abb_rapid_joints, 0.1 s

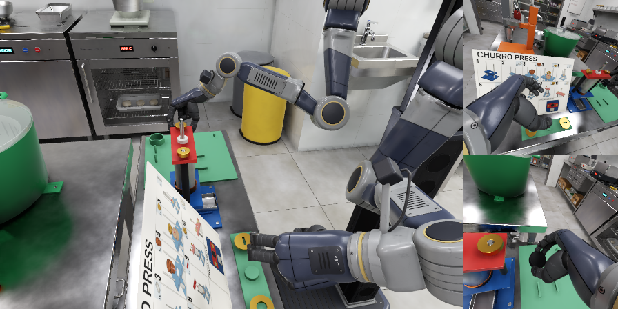R joints -62 28 80 102 -12 -66 9, 526 -180 177, 17 32 -93, 89 -46 0, 32, tips 15 22 124, 25 67 126, 6 69 125, -10 42 56, -22 41 51. L joints -1 15 61 106 49 -114 -15, 386 286 251, 7 -74 -67, -100 -9 0, 59, tips 15 -9 124, 23 -84 125, 6 -84 125, -10 -41 66, -21 -39 60. Torso joints 676. Base. Camera 532 580 643, -17 -79 -59, -98 18 4
T_ROB_R: MoveAbsJ [-62.0,27.7,79.8,101.8,-11.9,-66.3,8.9], vmax, fine, tool0;
T_ROB_R: g_MoveTo 31.5;
T_ROB_R: Set_thumb [15.1,21.6,124.2];
T_ROB_R: Set_index [24.6,67.3,125.6];
T_ROB_R: Set_middle [6.4,68.8,125.3];
T_ROB_R: Set_ring [-10.3,41.9,56.2];
T_ROB_R: Set_little [-21.8,41.0,51.2];
T_ROB_L: MoveAbsJ [-0.6,15.1,61.2,106.2,49.2,-113.9,-15.4], vmax, fine, tool0;
T_ROB_L: g_MoveTo 59.5;
T_ROB_L: Set_thumb [14.6,-9.3,124.3];
T_ROB_L: Set_index [23.3,-83.8,125.1];
T_ROB_L: Set_middle [6.2,-83.7,125.3];
T_ROB_L: Set_ring [-9.9,-40.6,65.6];
T_ROB_L: Set_little [-21.5,-38.6,59.5];
Set_torso [676.1];
Set_base [0.0,0.0,0.0];

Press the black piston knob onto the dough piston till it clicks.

T_ROB_R: MoveAbsJ [-63.2,33.6,76.6,108.3,-21.8,-73.2,13.6], vmax, fine, tool0;
T_ROB_R: g_MoveTo 17.0;
T_ROB_R: Set_thumb [18.2,55.3,113.0];
T_ROB_R: Set_index [21.8,50.0,120.2];
T_ROB_R: Set_middle [5.3,52.2,118.9];
T_ROB_R: Set_ring [-10.1,41.8,56.4];
T_ROB_R: Set_little [-21.0,40.2,51.5];
T_ROB_L: MoveAbsJ [-0.5,15.2,61.1,106.2,49.1,-114.0,-15.3], vmax, fine, tool0;
T_ROB_L: g_MoveTo 59.2;
T_ROB_L: Set_thumb [14.7,-8.5,124.3];
T_ROB_L: Set_index [23.3,-83.9,125.1];
T_ROB_L: Set_middle [6.2,-84.5,125.1];
T_ROB_L: Set_ring [-9.9,-40.7,65.1];
T_ROB_L: Set_little [-21.3,-38.6,59.6];
Set_base [0.1,0.0,0.0];
